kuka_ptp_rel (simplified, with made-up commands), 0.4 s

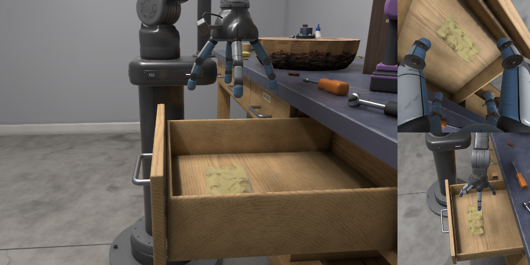R joints -53 53 -58 83 -133 -69 -7, 559 160 837, 0 0 -100, -100 6 0, 150, tips 0 -86 146, 86 0 147, 0 86 146, -86 0 147. Camera 1273 22 953, -95 9 -30, 9 100 0

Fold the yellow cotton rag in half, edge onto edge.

END
